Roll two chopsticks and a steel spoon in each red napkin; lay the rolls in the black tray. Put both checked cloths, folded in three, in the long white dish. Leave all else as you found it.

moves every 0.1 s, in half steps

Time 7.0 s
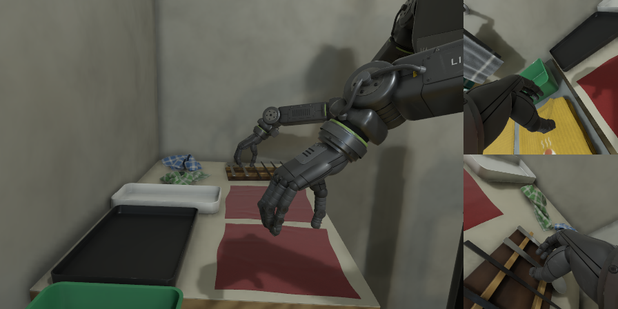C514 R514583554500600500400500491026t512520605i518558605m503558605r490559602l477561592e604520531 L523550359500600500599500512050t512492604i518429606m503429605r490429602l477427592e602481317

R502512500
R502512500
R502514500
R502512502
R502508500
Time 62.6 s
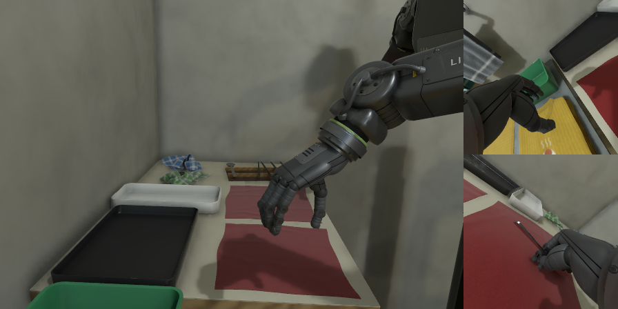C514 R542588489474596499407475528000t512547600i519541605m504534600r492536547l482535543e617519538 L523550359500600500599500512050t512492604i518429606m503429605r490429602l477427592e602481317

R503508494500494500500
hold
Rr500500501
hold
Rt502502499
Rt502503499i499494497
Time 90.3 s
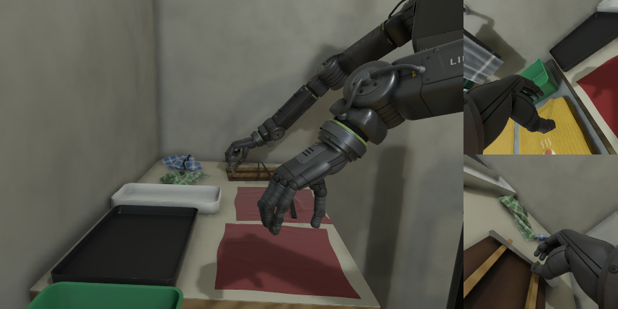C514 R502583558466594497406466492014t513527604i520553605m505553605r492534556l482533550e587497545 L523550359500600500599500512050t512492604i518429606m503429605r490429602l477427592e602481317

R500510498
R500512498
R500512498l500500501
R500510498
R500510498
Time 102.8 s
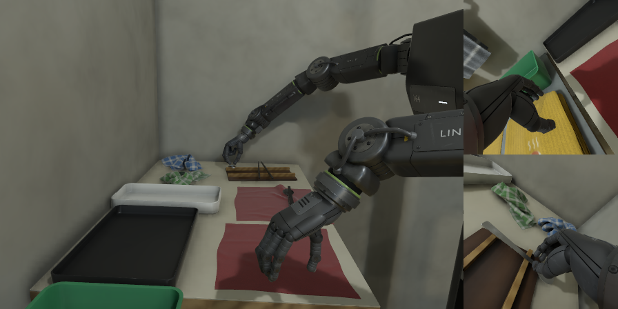C514 R502584567497598480400497499010t513530603i520552605m505553605r492534554l482533549e580498551 L523568359500600500599500512050t512492604i518429606m503429605r490429602l477427592e603503315

R502510500494496501500t499492502
R502512498
R502512498
R502514498498500500500
R502512500
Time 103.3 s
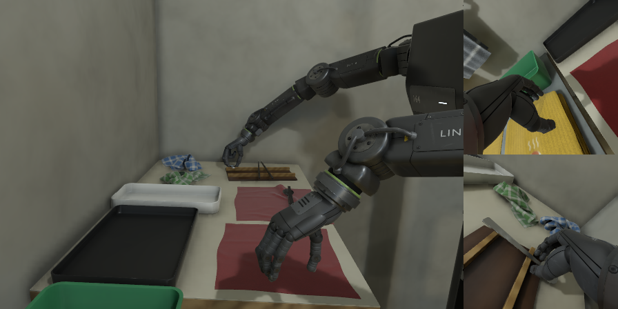C514 R502587567497597477400497497018t513524605i520554605m505554605r492534555l482533550e580504550 L523567359500600500599500512050t512492604i518429606m503429605r490429602l477427592e603504315

hold
hold
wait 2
Rt500502500m500499500
Rt500507498i500498499m500497499r500500499l500500499
Rt501509498i500497499m500496499r500500497l500500498
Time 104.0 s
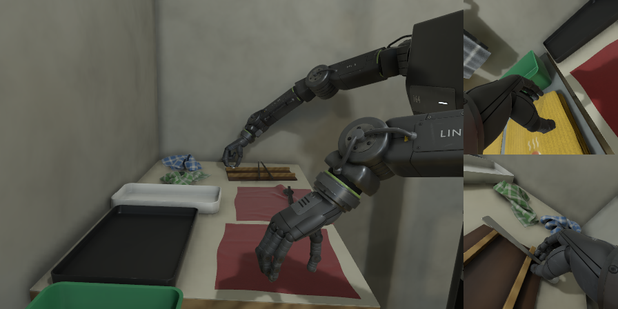C514 R502588567497597477400497497013t513528604i520553605m505553605r492534555l482533550e579505549 L523567359500600500599500512050t512492604i518429606m503429605r490429602l477427592e603504315

R504498499t501508497i500496499l501500498
Rt501505499m500498499l501500498
Rt500502500i500499500r500500498l501501498
Rt500499501r500500498l500500498
Rt500501500r500500498l500500498
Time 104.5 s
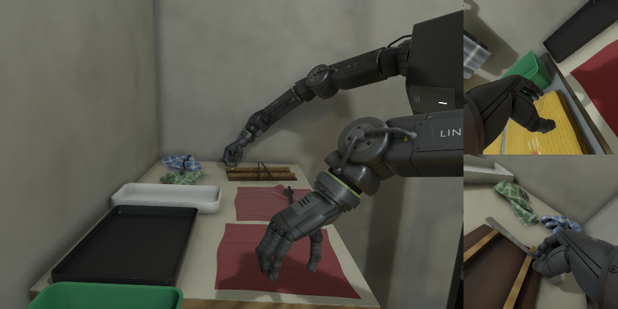C514 R502588567497597477400497498006t513532603i520551604m505551604r492534552l483534547e580505549 L523567359500600500599500512050t512492604i518429606m503429605r490429602l477427592e603504315

Ri500499500m500499500r500500498l500500498
hold
Rr499501499l500501499
Rt500502499i500499500
Rm500499500
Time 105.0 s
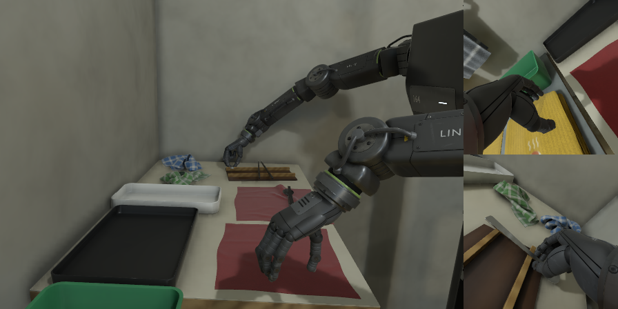C514 R502588567497597477400497498006t513532603i520551605m505550604r492534549l482534545e580505549 L523567359500600500599500512050t512492604i518429606m503429605r490429602l477427592e603504315

Rr500501499
hold
Rt500502500i500498500
Re504508500
R502496500m500498499
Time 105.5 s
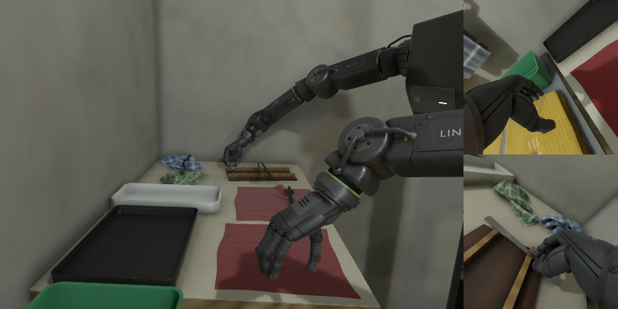C514 R502588566497597477400497497006t513532603i520551605m505550604r492535549l482534544e580505549 L523567359500600500599500512050t512492604i518429606m503429605r490429602l477427592e603504315

R502492500t500504499i499498499m500497499
R502488500
R502484500l500500499
R504480500
R504476500e510486513
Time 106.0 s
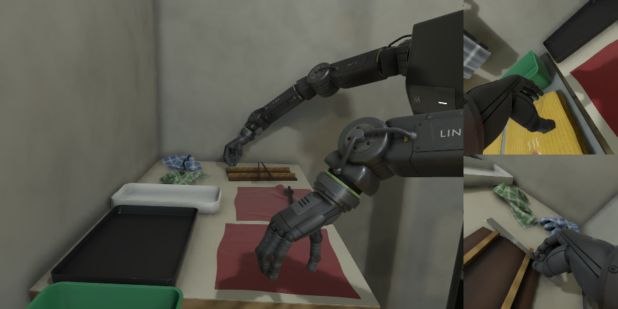C514 R502585567497597477400497498005t513532603i519550605m505549604r492535549l482534544e581504551 L523567359500600500599500512050t512492604i518429606m503429605r490429602l477427592e603504315

R504474500e512488514
R504474502
R504480502
hold
hold
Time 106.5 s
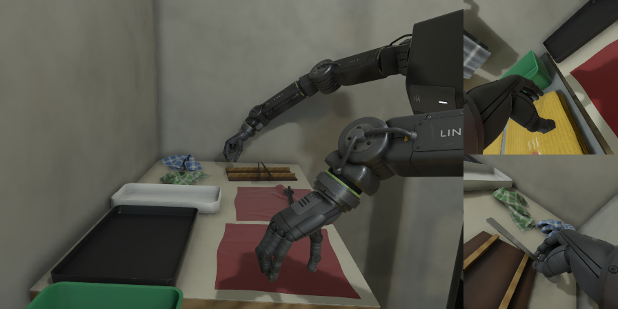C514 R502582567497597477400497498005t513532603i519550605m505549604r492535549l482534544e583501553 L523567359500600500599500512050t512492604i518429606m503429605r490429602l477427592e603503315

hold
R503496490501500504500
R506492481503500506500
R510490465507502511500
R514486455508502513500
R517486444508502517500
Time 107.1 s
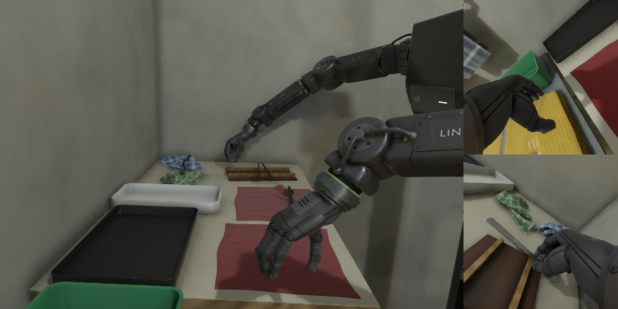C514 R503581564493598480400492498005t513532603i519550605m505549604r492535549l482534544e588497557 L523567359500600500599500512050t512492604i518429606m503429605r490429602l477427592e603503315

R520484432508502519500t500505499i500498500
R524488420510504519500
R527492411510504519500t500506498i500497499r500501499l500501500
R532496401510504519500t500506498i500496499m500497500l500501499
R537498394509504521500
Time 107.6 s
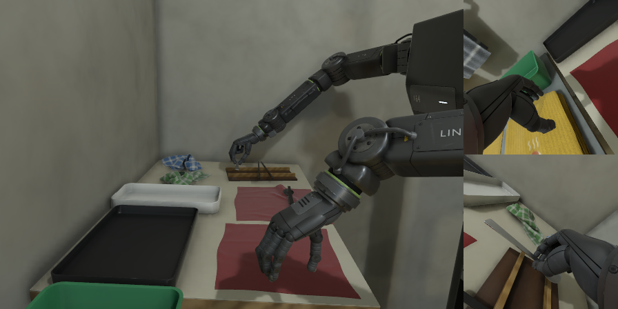C514 R507579546478597488403478500004t513533604i520550605m505549605r492536548l481535543e596494562 L523567359501600500599500512050t512492604i518429606m503429605r490429602l477427592e603503315

R539500392508506519500m500496499r500500499
R538502390508506517500t501507498e502520498
R536502390506504513500e483516490
R532502387505502509500e472516484
R530502389504502502500e461518477
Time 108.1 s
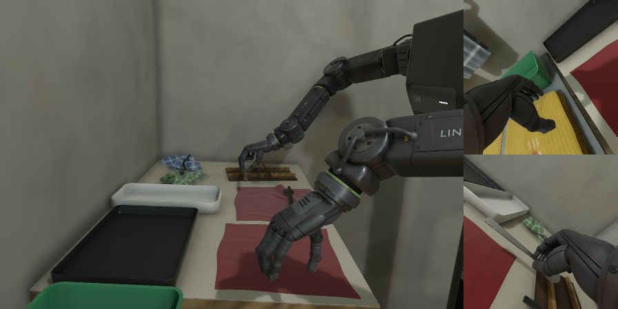C514 R514579523466594495406466501004t513533604i520550605m506549605r492536547l481535543e597498562 L523567359500600500599500512050t512492604i518429606m503429605r490429602l477427592e603504315

R526504388504500499500e451516472
R522504388504500497500e442516465
R520504386503500494500e435518456
R518504387503500492500e434520450
R516504387501500490500e432520443
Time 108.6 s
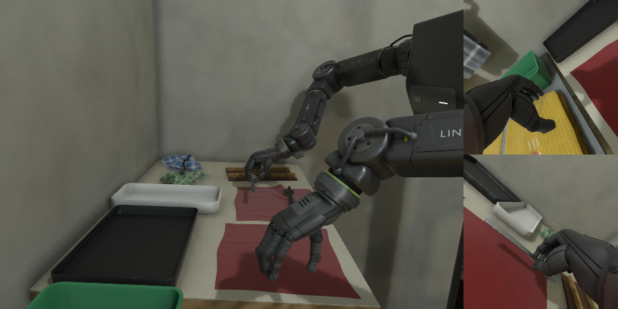C514 R519580499469595497405469501004t513533604i520550605m506549605r492536547l481535543e585502554 L523567359500600500599500512050t512492604i518429606m503429605r490429602l477427592e603504315

R516502387501500490500e433522437
R516502387501500488500e434522431
R516504387501500488500e435520425
R516504387501500488500
R518504387503500490500
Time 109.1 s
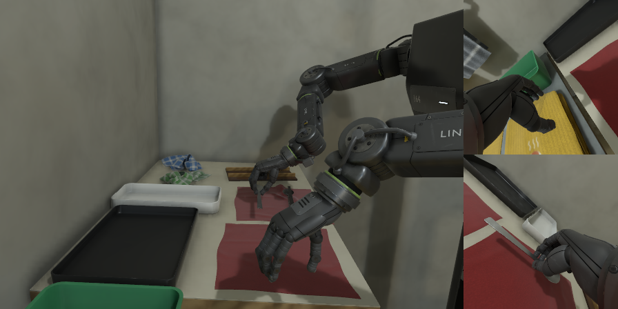C514 R522581475477597499403477501004t513533604i520550605m506549605r492536547l481535543e571507540 L523568359500600500599500512050t512492604i518429606m503429605r490429602l477427592e603504315

R518504387503500490500e448526411
R522504388501500490500e453526406
R522504388501500490500e460524402
R524504388501502490500e466526401
R522502390503502492500e472524398
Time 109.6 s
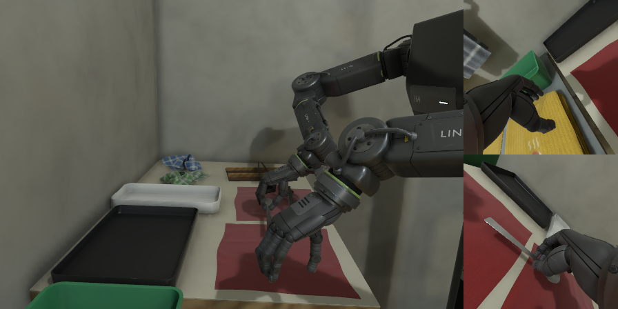C514 R526583451484599501401484502004t513533604i520550605m506549605r492536547l481535543e562512520 L523568359500600500599500512050t512492604i518429606m503429605r490429602l477427592e603503315

R522502390503502492500e470506387
R522502390503500492500e468484379
R521502396501500492500e473474378
R524502402501500492500e482474387
R527504415501502494500e492482400
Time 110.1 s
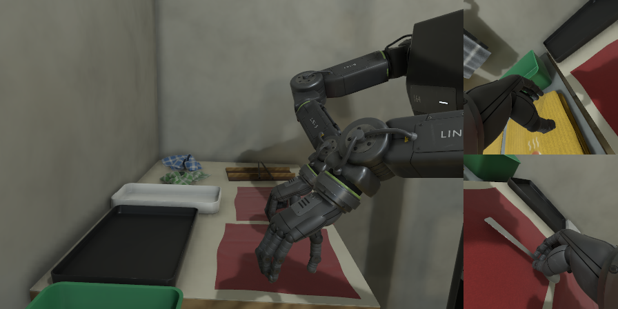C514 R531584427490599503401490502004t513533604i520550605m506549605r492536547l481535543e556511495 L523568359501600500599499512050t512492604i518429606m503429605r490429602l477427592e603503315

R529504427501502494500e499488411
R533508446e503490428
R535510462e505494446
R531514480e505498462
R525518491m499495498
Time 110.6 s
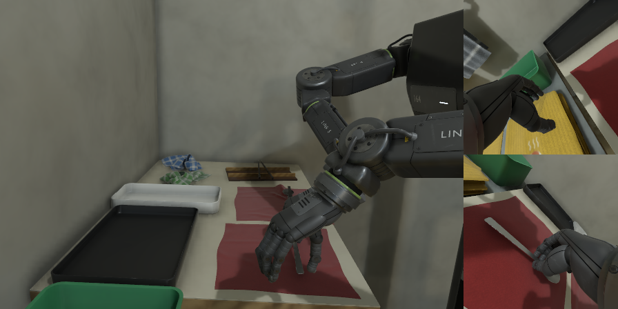C514 R537586416493600504400493503004t513533604i520550605m506549605r492536547l481535543e556509481 L523568359500600500599500512050t512492604i518429606m503429605r490429602l477427592e603504315

R514514498
hold
hold
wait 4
R501498504
hold
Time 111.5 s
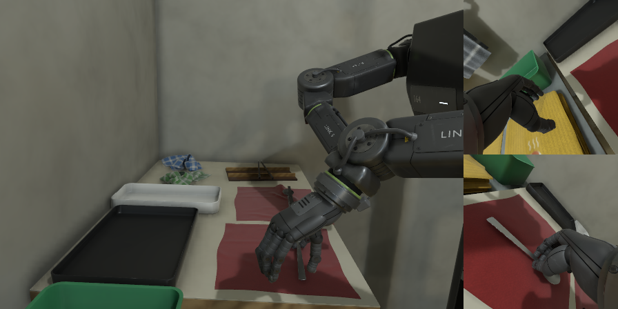C514 R539588415493600503400493503004t514533604i520550605m505548605r492536547l481535543e556510480 L523568359500600500599500512050t512492604i518429606m503429605r490429602l477427592e603504315

R501498504
hold
hold
R502500502
R502502502
hold
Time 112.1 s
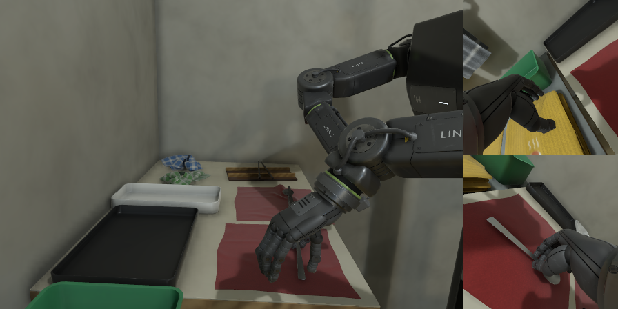C514 R539588416493600503400493503004t514533604i520550605m505548605r492536547l481535543e556510480 L523568359500600500599500512050t512492604i518429606m503429605r490429602l477427592e603504315

R502502502
R502502502
hold
hold
hold
Rt501506498i499497499m500497499
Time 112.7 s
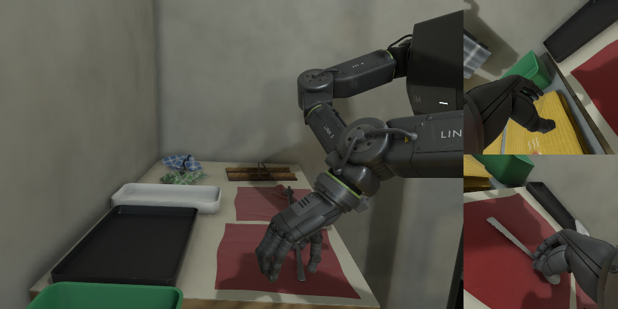C514 R539589416493600503400493503004t514533604i520550605m505548605r492536547l481535543e557510480 L523568359500600500599500512050t512492604i518429606m503429605r490429602l477427592e603504315

Rt500502500i500499500m500499500
Rt500499500i500501500m500501500
Rt500499500i500501500m500501500
Rt500498500i500502500m500502500
Rt500498500i500503500m500503500
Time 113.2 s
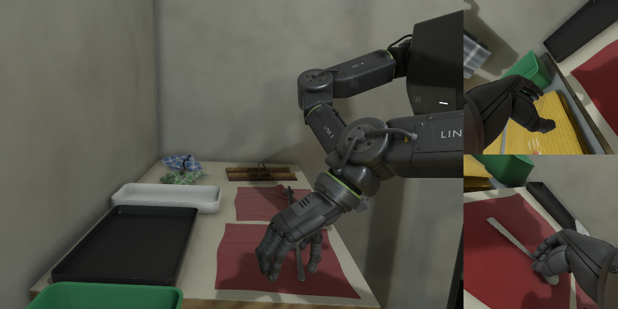C514 R539589416493600503400493503008t514531604i520552605m505550605r492536547l481535543e557510480 L523568359500600500599500512050t512492604i518429606m503429605r490429602l477427592e603504315

Rt500493500i500506500m500506500r500499501l500500501
Rt500493500i500504500r500499504
Rt499494500m500504500r500499503l501498504
Rt499496500r500499506l501498505
Rr500499504
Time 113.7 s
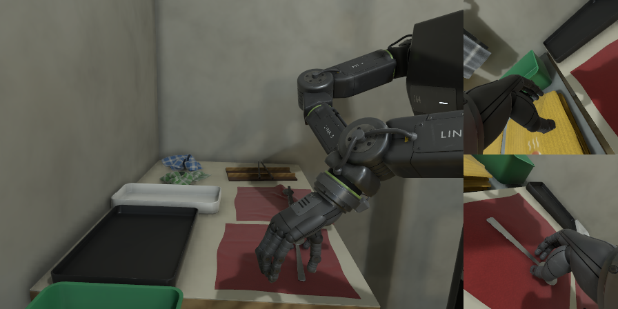C514 R539589416493600503400493503021t513523604i520556605m505556605r492534552l482533547e557510480 L523568359500600500599500512050t512492604i518429606m503429605r490429602l477427592e603504315

Rr500499504
Rr500500502l500500501
Rl500500501
Rr500500501l500500501
Rl500500501
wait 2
R502496502 L502494502
R502484502e502490500 L502484502e498486500
R502468502e502474500 L502468502e498470500
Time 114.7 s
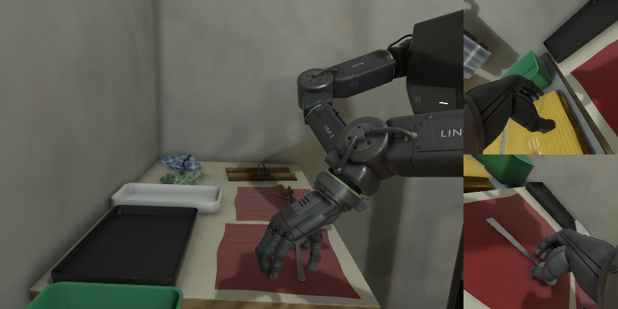C514 R538588416493600503400493503022t513522604i520556605m505556605r492534555l482533550e556510480 L523567359501600500599499512050t512492604i518429606m503429605r490429602l477427592e603503315

R504452502e502458500 L504452502e500454500
R504438502e500446500 L504436502e500444500
R504434500e498440500 L504432502e500440500
R502438500e500442498 L502438502e500444500
R502442500e500444498 L502442502e498446500
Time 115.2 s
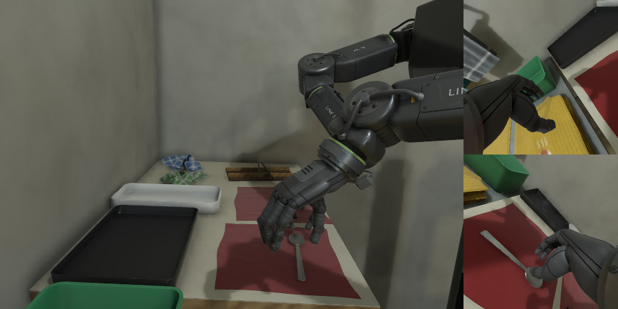C514 R539576416493600503400493503022t513522604i520556605m505556605r492534555l482533550e556499480 L523555359500600500599500512050t512492604i518429606m503429605r490429602l477427592e603492315

R502444502e500446498 L502442502e498448500
R502446502e500450498 L502446500e500450500
R502450502e500452498 L502448500e500452500
R502452502e502454498 L502452502e498454502
R502454502e502452496 L502454502e498452502
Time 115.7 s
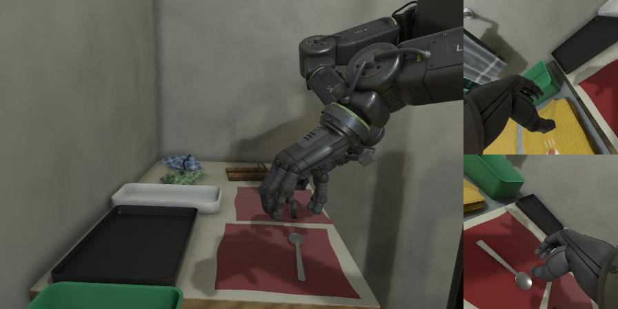C514 R539565416493600503400493503022t513522604i520556605m505556605r492534555l482533550e556488480 L523544359500600500599500512050t512492604i518429606m503429605r490429602l477427592e603481315

R504460502e505456495 L502462502e498456504
L504474502
hold
hold
R500496502
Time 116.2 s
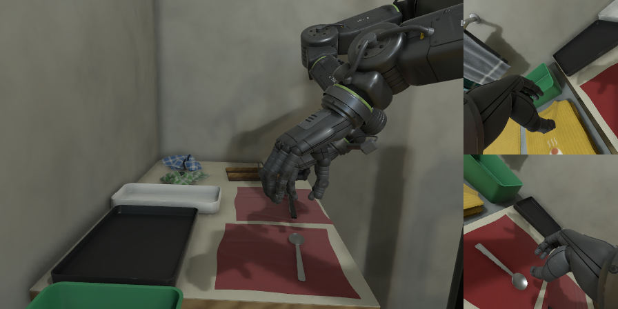C514 R539560416493600503400493503022t513522604i520556605m505556605r492534555l482533550e557482480 L523539359500600500599500512050t512492604i518429606m503429605r490429602l477427592e603475315

hold
hold
hold
hold
R506498499500500496500
R511500491497498490500e503514506
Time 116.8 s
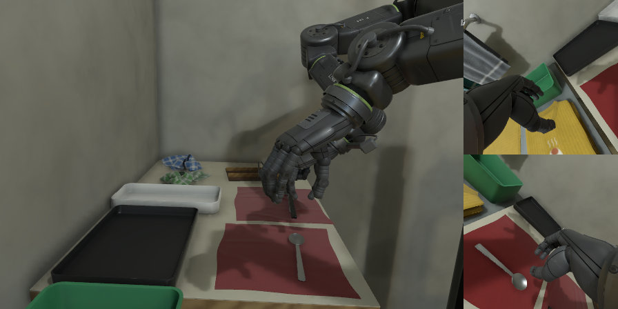C514 R539560415494600504400494503022t513522604i520556605m505556605r492534555l482533550e557482480 L523539359500600500599500512050t512492604i518429606m503429605r490429602l477427592e603475315

R518500484494496481500e508530517
R523502479489494474500e513544528 L502498502
R525500477484492466500e519554539
R519496478479492461500e526566548
R508492487473490460500e535576559
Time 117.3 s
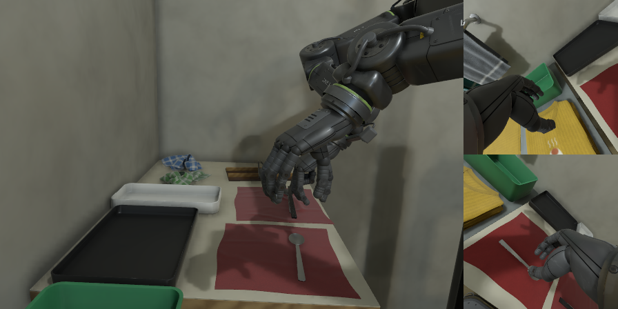C514 R544560410517598494401516497022t513522604i520556605m505556605r492534555l482533550e560491486 L523539359500600500599500512050t512492604i518429606m503429605r490429602l477427592e603475315

R490490501466490462500e548584568
R471494527462490467500e559588576
R448500560461494473500e574588584
R431512600462498483500e588586589
R420528645465502494500e601578595
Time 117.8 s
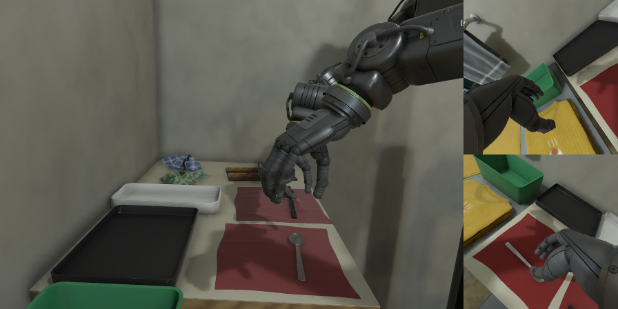C514 R535560419538588470408535485022t513522604i520556605m505556605r492534555l482533550e573509502 L523539359500600500599500512050t512492604i518429606m503429605r490429602l477427592e603475315

R420544692471506505500e611570598
R429556735482510516500e621556599
R445562771495512524500e625542598
R465562798508514529500e625524594
R490554813520512531500e622510588
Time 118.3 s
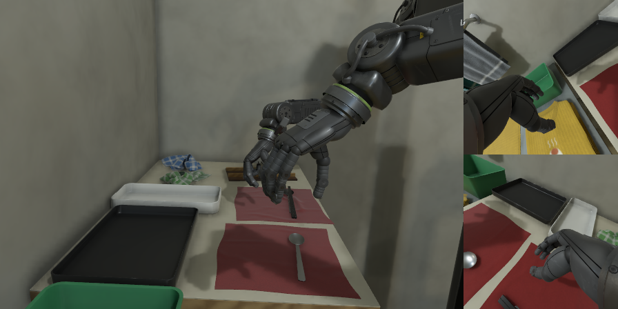C514 R521570465527588460404524488022t513522604i520556605m505556605r492534555l482533550e597520524 L523539359500600500599500512050t512492604i518429606m503429605r490429602l477427592e603475315

R512540814531510530500e615496581
R530522800539508529500e604486573
R541504775541506525500e591478566
R545488743542504521500e576474556
R543480705538502517500e561474544
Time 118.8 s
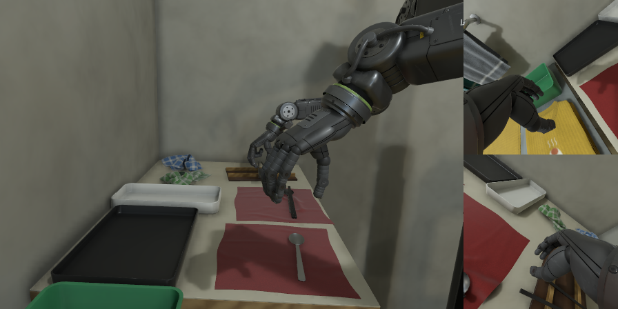C514 R527575532505599485400505497022t513522604i520556605m505556605r492534555l482533550e619517539 L523539359500600500599500512050t512492604i518429606m503429605r490429602l477427592e603475315

R537476660535500512500e546478534
R529478612527498507500e532484522
R518486567518498504500
R510492531
hold
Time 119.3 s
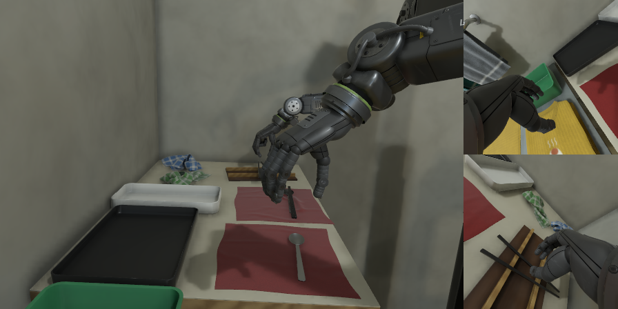C514 R531572552500600500400500497022t513522604i520556605m505556605r492534555l482533550e626514545 L523539359500600500599500512050t512492604i518429606m503429605r490429602l477427592e603475315

hold
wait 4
R500500496
hold
hold
R502498498
